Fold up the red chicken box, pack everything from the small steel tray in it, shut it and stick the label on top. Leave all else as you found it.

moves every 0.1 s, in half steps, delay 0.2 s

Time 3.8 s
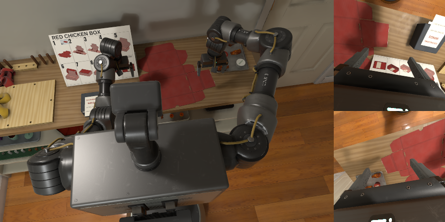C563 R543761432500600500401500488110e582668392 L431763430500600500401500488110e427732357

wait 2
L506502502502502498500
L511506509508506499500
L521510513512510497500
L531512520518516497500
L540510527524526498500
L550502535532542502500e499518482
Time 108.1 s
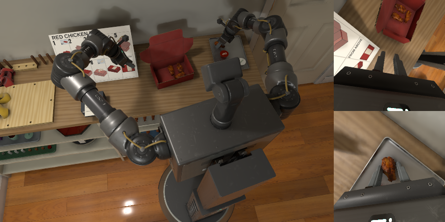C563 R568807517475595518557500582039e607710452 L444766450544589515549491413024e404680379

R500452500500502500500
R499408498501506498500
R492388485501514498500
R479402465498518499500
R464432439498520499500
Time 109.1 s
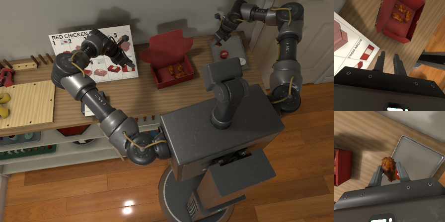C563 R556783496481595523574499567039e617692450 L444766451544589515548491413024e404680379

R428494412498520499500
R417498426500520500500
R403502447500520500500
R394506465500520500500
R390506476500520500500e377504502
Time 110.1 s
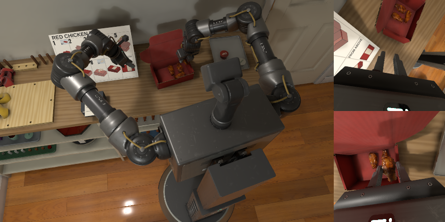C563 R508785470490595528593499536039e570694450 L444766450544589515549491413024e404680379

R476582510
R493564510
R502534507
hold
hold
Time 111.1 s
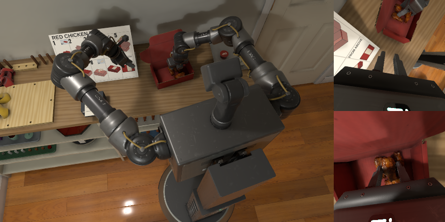C563 R501802472490595529594499534039e561707447 L444766451544589515549491413024e404680379

hold
R501474498
R500428500
R515402498
R543410490
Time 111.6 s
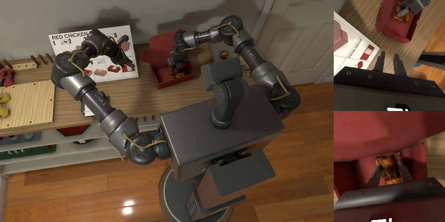C563 R501796472490595529594499534047e562702448 L444766451544589515549491413024e404680379

R571440492500500500523e577446516
R594468505e593462517
R604490514
R608496517
R605498518
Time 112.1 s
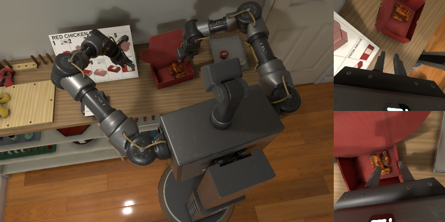C563 R516782471490595530594499534058e575691451 L444766450544589515549491413024e404680379

R605496520
R603496524
R601498532
R598502541e592498485
R596502549e582498482
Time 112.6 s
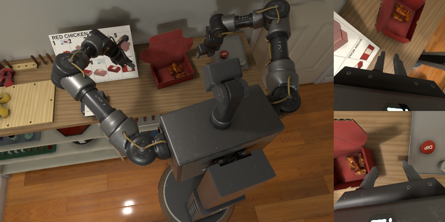C563 R543781477490595530594499534070e602690452 L444766450544589515549491413024e404680379

R591502552e572500481
R589504553
R581520551
R566552538
R543556525
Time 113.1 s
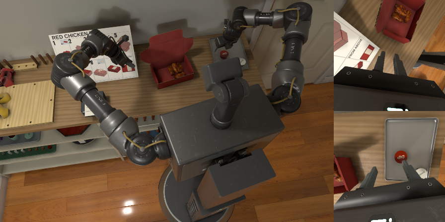C563 R569783491490595529594499534070e626692447 L444766450544589515549491413024e404680379

R519532512
hold
hold
hold
hold
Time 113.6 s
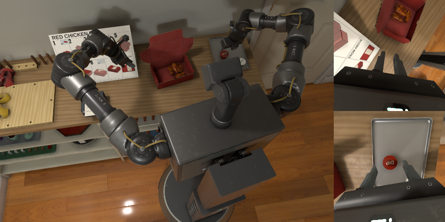C563 R574790495490595529594499534070e629697446 L444766450544589515549491413024e404680379

hold
R503528497
R502556494
R499568502
R497558512
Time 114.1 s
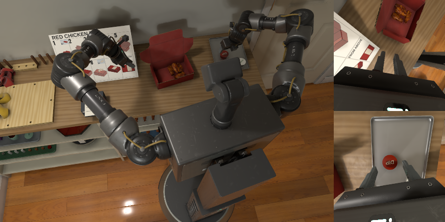C563 R575796494490595529594499534070e628700447 L444766450544589515549491413024e404680379

R497542512
R498524508
hold
R500502500
hold
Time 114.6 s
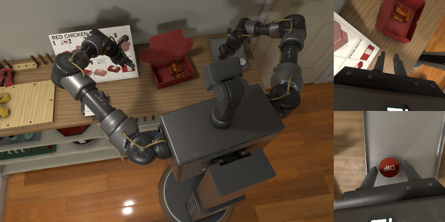C563 R574805496490595529594499534070e625706448 L444766451544589515549491413024e404680379

R500500500500500500475
hold
hold
hold
hold
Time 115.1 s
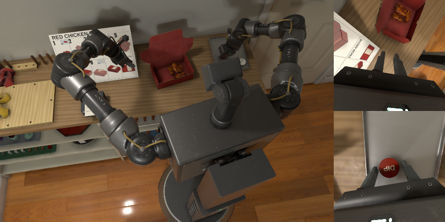C563 R574806496490595529594499534059e625706448 L444766451544589515549491413024e404680379

hold
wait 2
R500454500e506468500
R497408497e514438494
R484388489
R467402476
